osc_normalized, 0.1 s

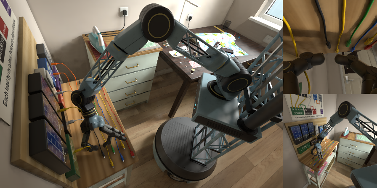R 558 512 785, -55 44 -71, -71 -69 13, 20, tips 0 -23 158, 30 124 157, 0 20 160, -30 125 157. Base. Camera 335 702 1519, 18 -64 -75, -92 -37 10

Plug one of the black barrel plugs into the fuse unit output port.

[-0.023, 0.022, -0.038, 0.000, 0.000, -0.007, 0.73, 0.000, 0.000, 0.000, 0.000, 0.000, 0.000, 0.000, 0.000, 0.000, 0.000, 0.000, 0.000, 0.000, 0.000, 0.000]
